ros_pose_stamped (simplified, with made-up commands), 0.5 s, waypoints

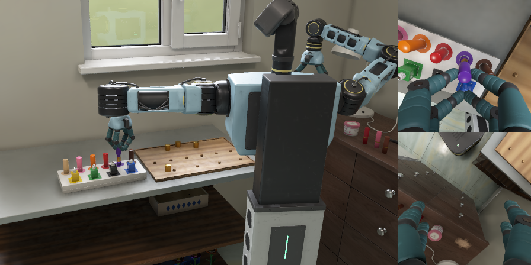R 422 -239 1121, 0 0 -100, 57 82 0, 112, tips 19 -66 131, 19 66 131, -19 66 131, -19 -66 131. L 332 514 895, 0 0 -100, 63 -78 0, 13, tips 18 14 131, 19 -15 131, -19 -6 128, -19 5 128. Base. Camera -1201 407 1552, 92 -12 -36, -11 -99 3
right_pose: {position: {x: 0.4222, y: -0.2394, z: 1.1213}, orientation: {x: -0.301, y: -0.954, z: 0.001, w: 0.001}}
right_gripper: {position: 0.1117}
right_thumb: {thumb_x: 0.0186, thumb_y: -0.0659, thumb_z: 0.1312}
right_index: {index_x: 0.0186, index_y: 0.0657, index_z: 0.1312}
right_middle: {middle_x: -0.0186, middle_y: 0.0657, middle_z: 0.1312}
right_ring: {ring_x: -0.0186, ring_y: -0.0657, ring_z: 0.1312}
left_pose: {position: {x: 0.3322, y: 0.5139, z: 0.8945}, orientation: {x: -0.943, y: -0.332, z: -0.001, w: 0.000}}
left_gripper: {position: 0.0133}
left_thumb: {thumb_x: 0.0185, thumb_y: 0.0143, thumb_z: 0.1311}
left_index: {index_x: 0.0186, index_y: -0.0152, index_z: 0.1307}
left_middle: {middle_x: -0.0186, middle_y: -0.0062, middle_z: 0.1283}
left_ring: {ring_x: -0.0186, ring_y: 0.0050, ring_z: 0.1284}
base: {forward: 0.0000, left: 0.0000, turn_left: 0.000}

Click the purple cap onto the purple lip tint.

right_pose: {position: {x: 0.4221, y: -0.2394, z: 1.1213}, orientation: {x: -0.301, y: -0.954, z: 0.001, w: 0.001}}
left_pose: {position: {x: 0.3322, y: 0.5141, z: 0.8804}, orientation: {x: -0.943, y: -0.332, z: -0.001, w: 0.000}}
left_gripper: {position: 0.0000}
left_thumb: {thumb_x: 0.0185, thumb_y: 0.0020, thumb_z: 0.1266}
left_index: {index_x: 0.0186, index_y: 0.0047, index_z: 0.1217}
left_middle: {middle_x: -0.0186, middle_y: 0.0045, middle_z: 0.1230}
left_ring: {ring_x: -0.0186, ring_y: -0.0056, ring_z: 0.1230}
base: {forward: -0.0001, left: 0.0001, turn_left: 0.000}
